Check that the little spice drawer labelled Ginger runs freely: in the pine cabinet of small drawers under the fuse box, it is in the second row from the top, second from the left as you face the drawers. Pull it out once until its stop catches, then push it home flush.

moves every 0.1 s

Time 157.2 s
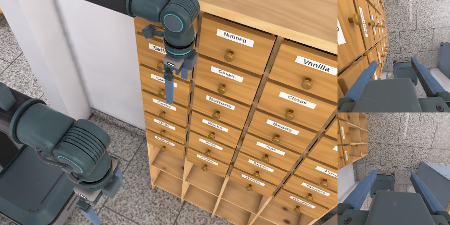C557 R467676306499600500455499411080e445613318 L506676381500600500455500411080e483613394

R499498501500500500464 L499498501
R505498508503500498500 L497498501
R513497519508500496500 L494498502
R521496528512500494500 L490498502
R527493535515500492500 L488498503
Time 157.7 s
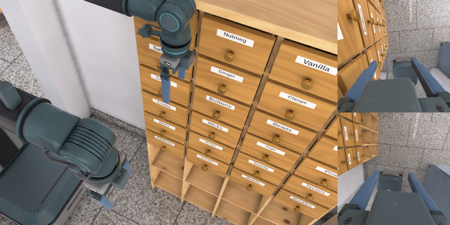C557 R474675315505599512455514412060e447613318 L503676382500600500455500411080e481613394

R530490538517500491500 L488498503
R530487538518500491500 L488498503
R529484537517500491500 L488498503
R528481536517500491500 L487498504
R528478535518500491500 L487498504
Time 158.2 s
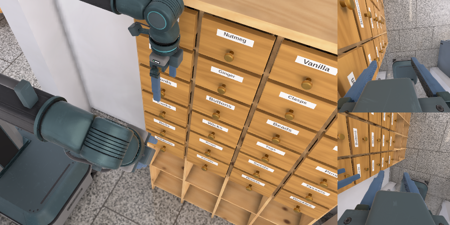C557 R490668334521588542460547421044e454613319 L497676384500600500455500411080e475613396

R528476534518500491500 L487498503
R527474532517500491500 L488498503
R525471531517500491500 L488498503
R524468529518500491500 L487498503
R524466527518500491500 L487498503
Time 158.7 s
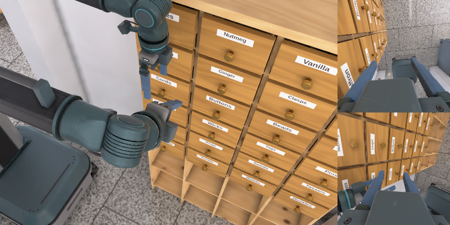C557 R505655351533567567470575441044e460613319 L491676385500600500454500411080e469613398

R523465525517500491500 L488498503
R522463523517500491500 L488498503
R521461521517500491500 L487498503
R520460519517500491500 L487498503
R519458517517501491500 L487498503
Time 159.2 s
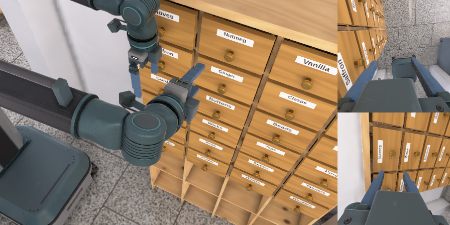C557 R517636362541537583483593467044e467613320 L485676386500600500455500411080e463613399

R517457514518501491500 L488498504
R516456511518500491500 L488498504
R515456508517500491500 L488498503
R512461506515500492500 L489498502
R508469504512500494500 L491498502
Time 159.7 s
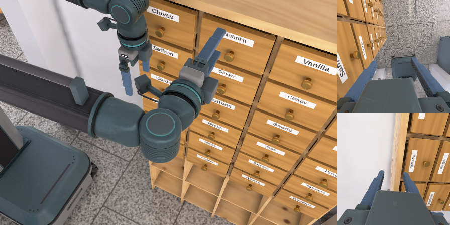C557 R525616367545505589498600495044e473613321 L479676388500600500455500411080e458613401

R504480502507500496500 L494498502
hold
R499495500501500500500
hold
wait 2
R498498501
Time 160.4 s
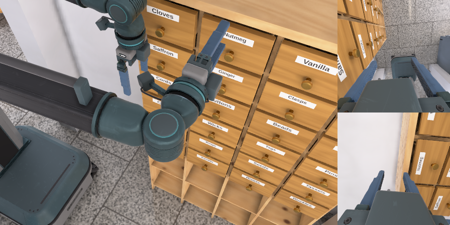C557 R526613367545500590500600500044e475613321 L478676388500600500455500411080e456613401

R498500501 L499501500
R499504501e501507500 L499505500e501507500
R499509500e501511500 L499510500e501511500
R499514500e501516500 L499514501e500516500
R499518500e500519500 L499518501e500519500
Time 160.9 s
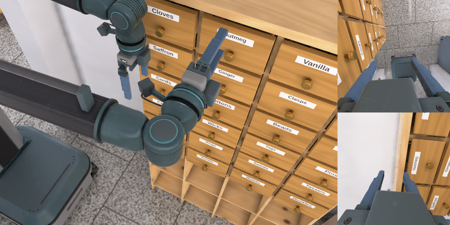C557 R526619367545500589500600500044e475617321 L478681388500600500455500411080e456617401

R499521501e501521500 L499522501e500521500
R498525501e500522500 L499525500e501522500
R498527501e500523500 L499528500e500523499
R499525500e501522500 L498528500e500522499
R499523500e501522499 L499527500e500522500
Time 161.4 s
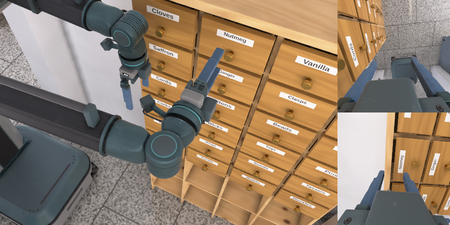C557 R526632367545502589499600499044e475629321 L478693388500600500455500411080e456629401

R499523500e501522500 L499528501e501522500
R498523501e500522500 L499528501e501522500
R499523501e500522500 L499527501e501522500
R499522500e501522500 L499527500e501522499
R499522500e501522499 L499527500e501522499
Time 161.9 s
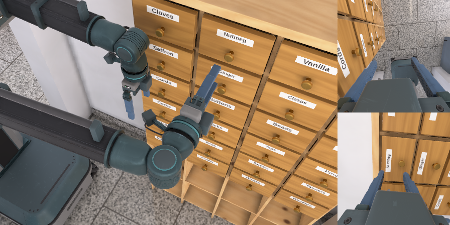C557 R526645367545502589499600499044e475642321 L478706388500600500455500411080e456642401

R498523500e500522500 L499527500e501522499
R498523501e500522500 L499527500e501522500
R499522501e501522500 L499527500e501522500
R499522501e501522500 L499527500e501522500
R499522500e501522500 L499527501e500522500
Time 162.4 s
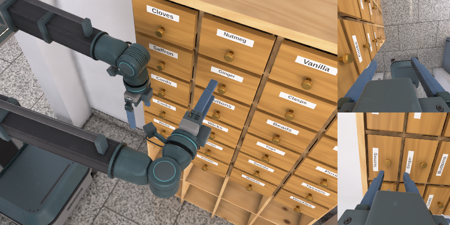C557 R526657367545502589499600499044e475654321 L478718388500600500455500411080e456654401

R499523500e501522499 L499527501e500522500
R499522500e501522500 L499526501e501522500
R499522500e500522500 L499527500e501522499
R499523501e500522500 L499527500e501522499
R499523501e500522500 L499527500e501522499
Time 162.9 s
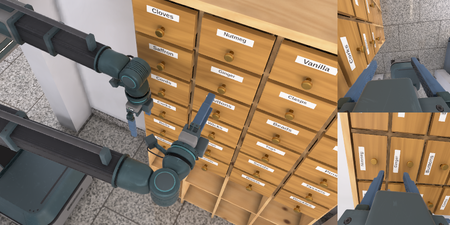C557 R526670367545502589499600499044e475667321 L478731388500600500455500411080e456667401

R499522501e500522500 L499527500e501522500
R499522500e500522500 L499527500e501522500
R499521500e500522500 L499525500e501522500
R498518500e500522500 L499522501e501522500
R498513500e500518500 L499516501e501518500
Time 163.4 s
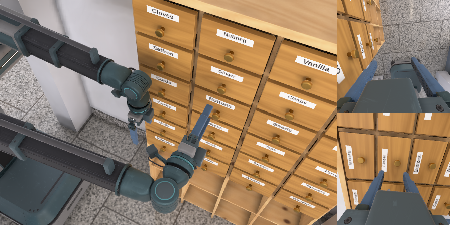C557 R526681367545500589499600500044e475679321 L478743388500600500455500411080e456679401

R499507500e500511500 L499509500e501511500
R499501501e501505500 L499502500e501505499
R499499501
hold
hold
R500498502
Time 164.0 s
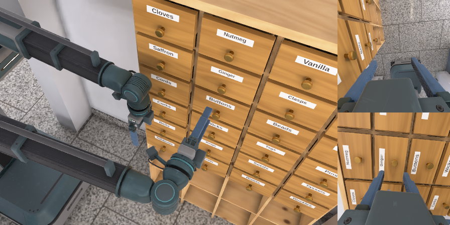C557 R526683367545500589500600500044e475682321 L478745388500600500455500411080e456682401

R505498512
R512499524
R517499534
R519499537499501500500
R517499535
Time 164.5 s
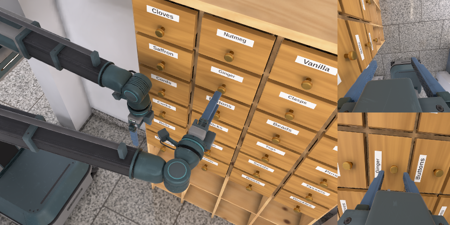C557 R534683382545501589499600499044e481682332 L478745388500600500455500411080e456682401

R514499529
R510498521
R506498515
R502498507
R500498502
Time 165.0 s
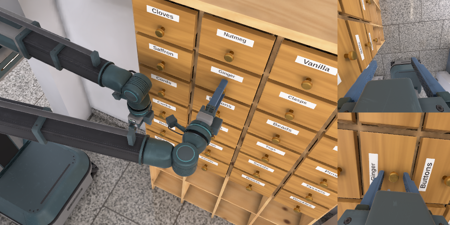C557 R538683390545501589499600499044e486682341 L478745388500600500455500411080e456682401

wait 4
R498497500
hold
R498497500
hold
hold
R499497500500500499460
R499497500500500499460
R499498500500500500460
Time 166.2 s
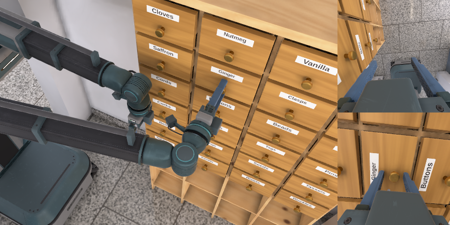C557 R538683390545501589500600499044e485682341 L478745388500600500455500411080e456682401

hold
hold
hold
R499498501500500500470
hold
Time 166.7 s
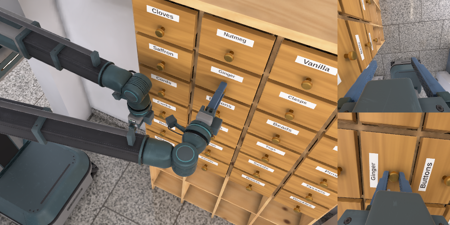C557 R538683390545501589500600499023e485682341 L478745388500600500455500411080e456682401

R497497497
R492497488
R486497476
R480497464
R477497457
